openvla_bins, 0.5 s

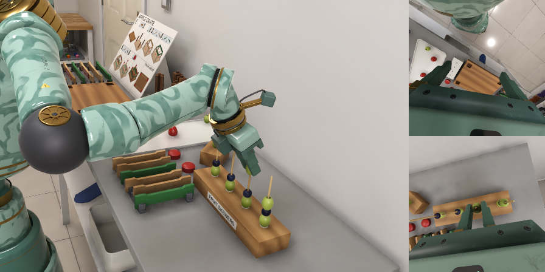R 97 62 816, 38 71 59, 46 41 -79, 20. L -477 -291 1128, -8 90 43, -74 -35 58, 110. Base. Camera 548, 8 -90 -43

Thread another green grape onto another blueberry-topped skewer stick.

126 153 140 128 128 128 42 128 128 128 128 128 128 255 128 128 128
